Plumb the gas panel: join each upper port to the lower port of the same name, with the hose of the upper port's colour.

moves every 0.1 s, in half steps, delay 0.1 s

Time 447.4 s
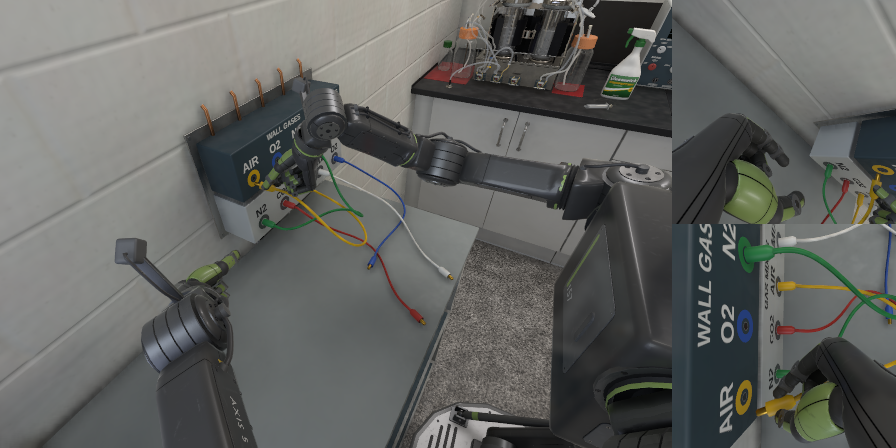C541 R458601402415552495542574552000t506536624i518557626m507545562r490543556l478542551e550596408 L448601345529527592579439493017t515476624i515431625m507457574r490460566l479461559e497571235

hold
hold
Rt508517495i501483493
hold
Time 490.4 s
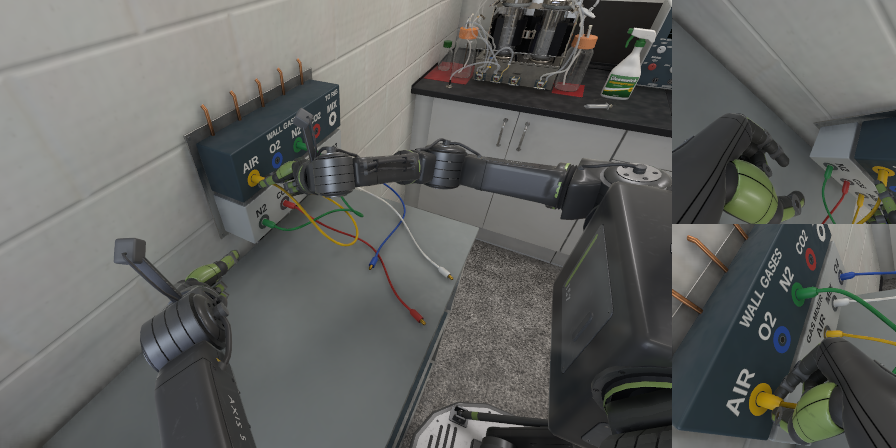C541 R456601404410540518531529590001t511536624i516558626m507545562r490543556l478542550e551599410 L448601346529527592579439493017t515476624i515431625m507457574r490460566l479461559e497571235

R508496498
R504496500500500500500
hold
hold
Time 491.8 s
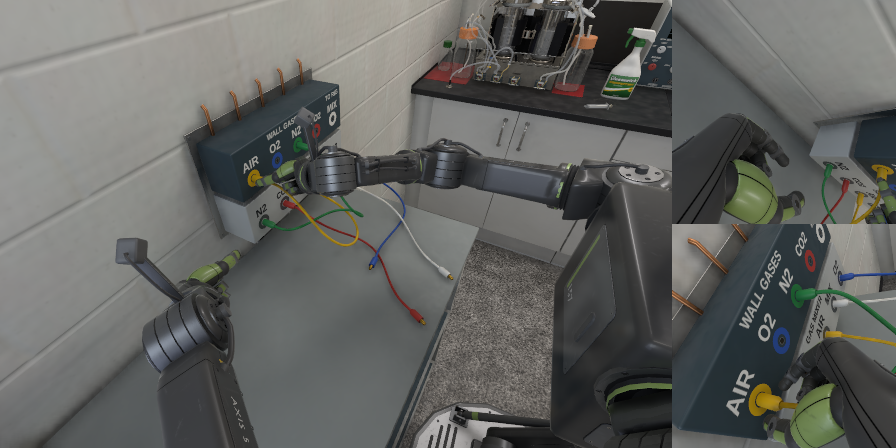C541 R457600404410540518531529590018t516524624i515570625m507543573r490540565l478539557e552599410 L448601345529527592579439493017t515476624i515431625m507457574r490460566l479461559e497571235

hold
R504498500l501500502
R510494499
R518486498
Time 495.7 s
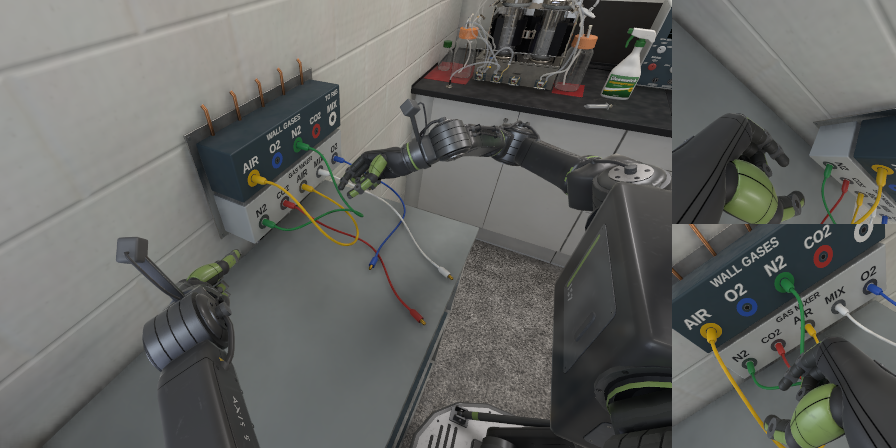C541 R501607400430552451454520586017t515525624i515569625m506543574r490540566l479539560e608605442 L448601346529527592579439493017t515476624i515431625m507457574r490460566l479461559e497571235

R540526504507462497500
R540526504506462499500
R540528504507462500500
R540528504507462500500
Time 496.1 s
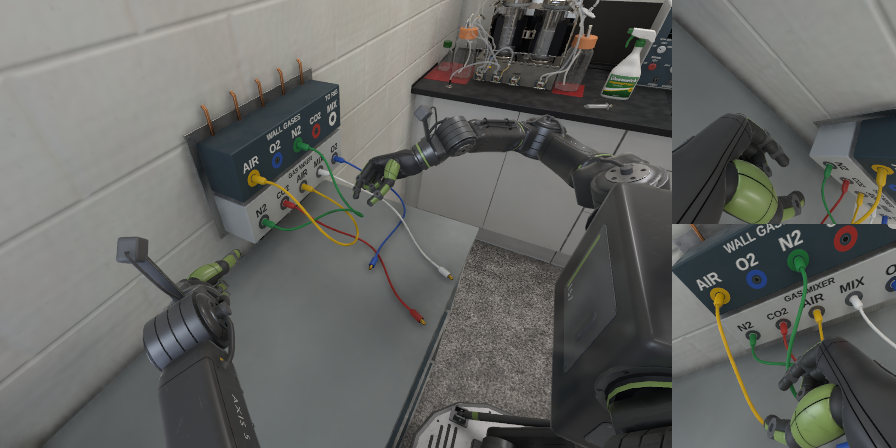C541 R511613401447555435432517571017t515525624i515569625m506543574r490540566l479539560e623602443 L448601346529527592579439493017t515476624i515431625m507457574r490460566l479461559e497571235

R541528503507462500500
R541528503507464500500
R539528502508462503500
R539530502508462503500
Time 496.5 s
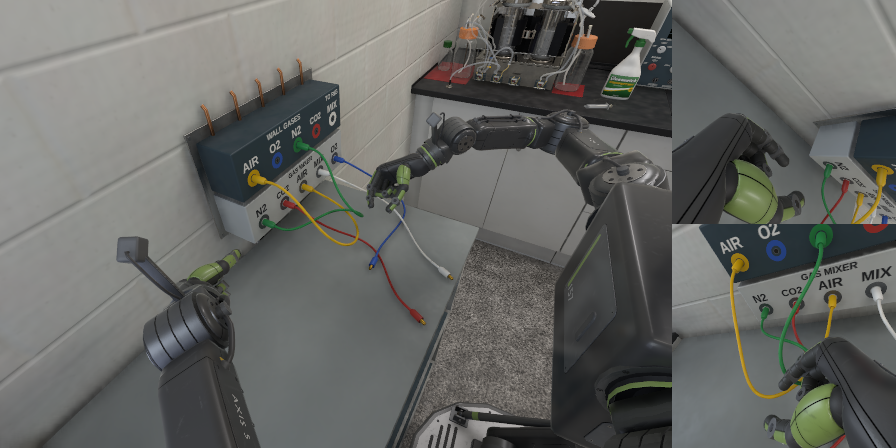C541 R519619402464558427417515553017t515525624i515569625m506543574r490540566l479539560e630600442 L448601346529527592579439493017t515476624i515431625m507457574r490460566l479461559e497571235

R541530503508462503500
R540528500506462502500
R540530500505462503500
R540532500507460504500
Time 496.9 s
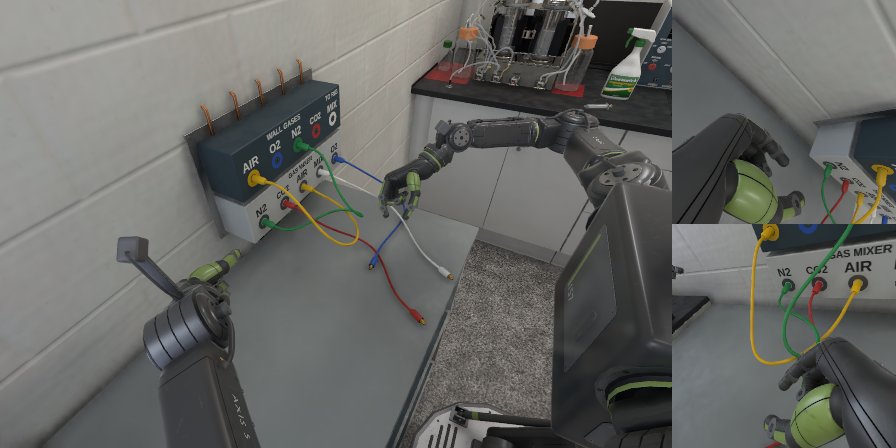C541 R529627402486561422404511526017t515525624i515569625m506543574r490540566l479539560e635600441 L449601346529527592579439493017t515476624i515431625m507457574r490460566l479461559e497571235

R540532500507460504500
R539532499507462504500
R539532499507462504500
R539532499506462506500e487508501
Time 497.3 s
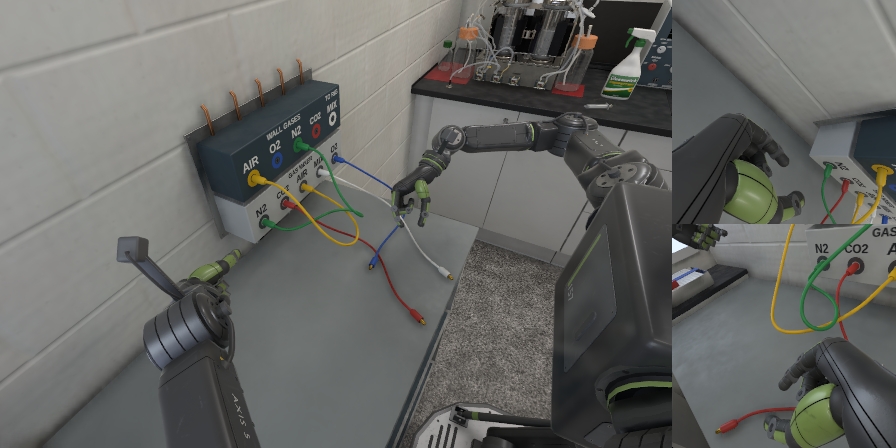C541 R537633403504564423400508501017t515525624i515569625m506543574r490540566l479539560e635601441 L448601346529527592579439493017t515476624i515431625m507457574r490460566l479461559e497571235

R540534500504462505500
R540534500504462505500
R540534497504464505500
R538536496504464505500
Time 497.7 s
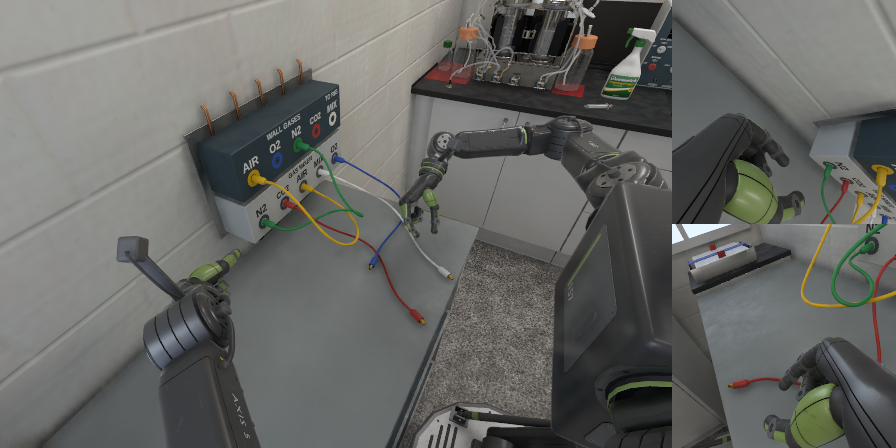C541 R547642403524567430405504470017t515525624i515569625m506543574r490540566l479539560e632604441 L449601346529527592579439493017t515476624i515431625m507457574r490460566l479461559e497571235

R537542498504466505500
R533546497504470505500
R527546496502476504500
R520542494501484503500
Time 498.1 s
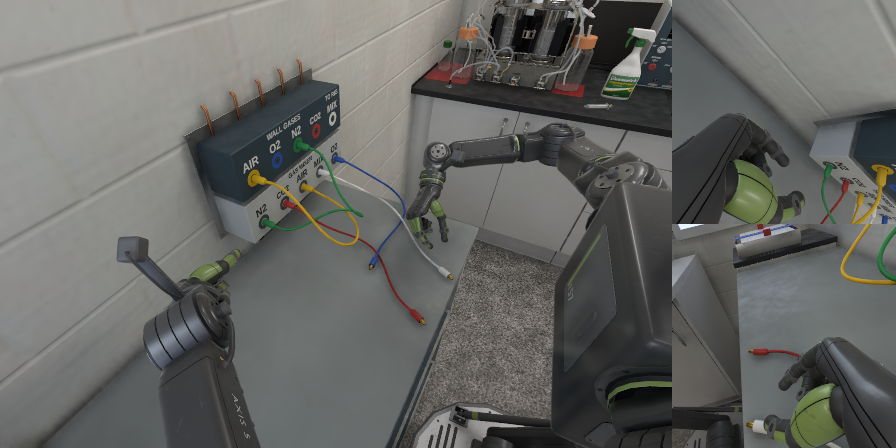C541 R554650403536570438413501451017t515525624i515569625m506543574r490540566l479539560e631608440 L449601346529527592579439493017t515476624i515431625m507457574r490460566l479461559e497571235

R512534493
R505522496502498501500
hold
R501500498
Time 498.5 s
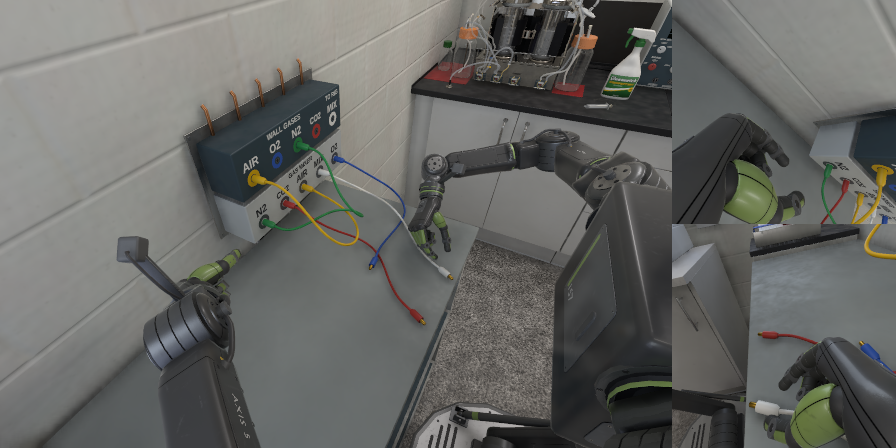C541 R557658403540570441417500444017t515525624i515569625m506543574r490540566l479539560e630611440 L449601346529527592579439493017t515476624i515431625m507457574r490460566l479461559e497571235

hold
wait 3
R499498497
hold
hold
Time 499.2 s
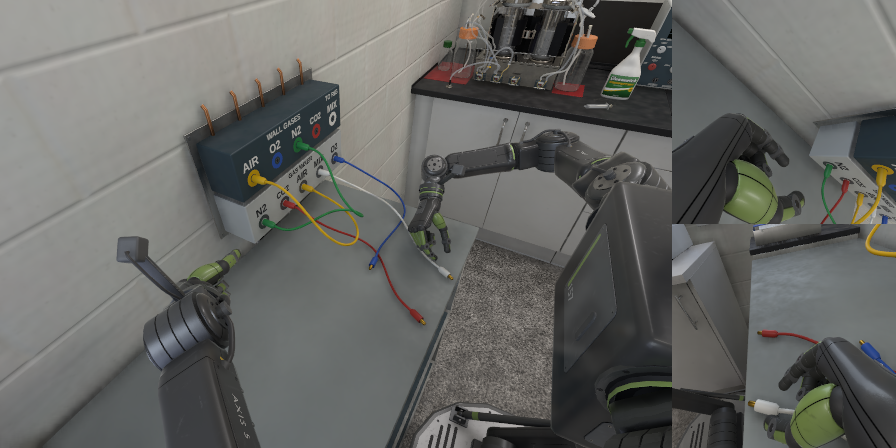C541 R557658402540571441417500444017t515525624i515569625m506543574r490540566l479539560e629611440 L448601346529527592579439493017t515476624i515431625m507457574r490460566l479461559e497571235

hold
R505506489
R509518479
R511528472
R512534470
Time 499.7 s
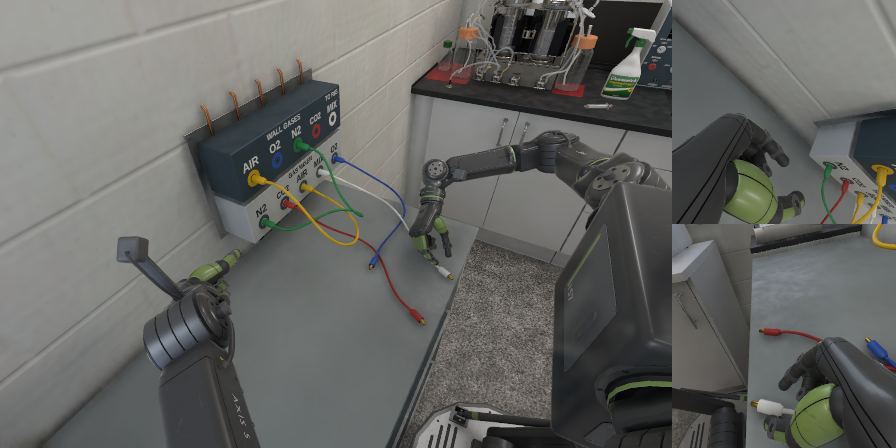C541 R558661400540571441417500444017t515525624i515569625m506543574r490540566l479539560e630611440 L448601346529527592579439493017t515476624i515431625m507457574r490460566l479461559e497571235

R509532479
R505528489
R502518494
R502512497
